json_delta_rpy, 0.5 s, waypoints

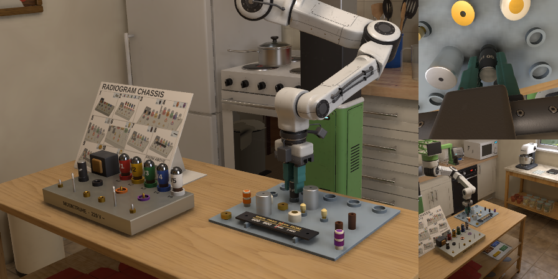R 520 250 50, 0 0 -100, -18 -98 0, 24. Base. Camera 1754 1078 608, -71 -65 -27, -66 75 -5

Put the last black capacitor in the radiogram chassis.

{"arm": {"position": {"x": 30.7, "y": -49.1, "z": 64.6}, "grip": 0.15}, "base": {"forward": 0.0, "left": -0.1, "turn_left": 0.0}}
